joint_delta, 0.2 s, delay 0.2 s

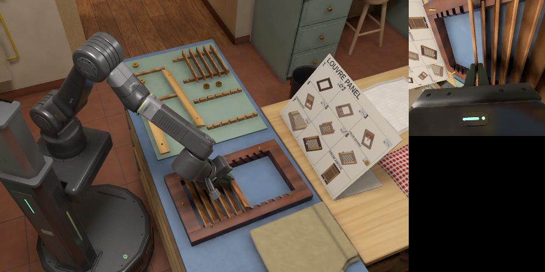R joints 101 46 70 45 48 13, 9 -640 950, 45 -46 -76, -47 60 -64, 5. Torso joints 451. Base. Camera -695 -747 2001, 62 17 -76, 27 -96 0

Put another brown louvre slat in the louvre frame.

R497512492502496499495 B500500500
